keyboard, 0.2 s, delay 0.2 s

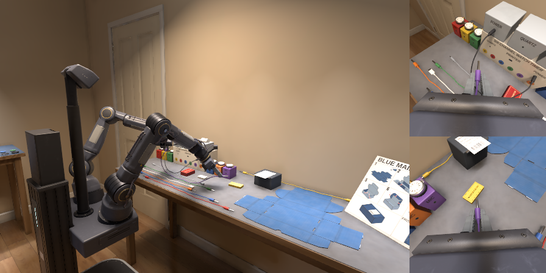R 91 479 1270, 64 76 5, 8 0 -100, 12. L -259 391 1523, 4 70 72, 100 0 -6, 12. Base. Camera 560, 0 20 98, 100 -1 0

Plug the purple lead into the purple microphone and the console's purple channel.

R> a1 f2 w10 q7 x12 L> d25 s10 e8 x12
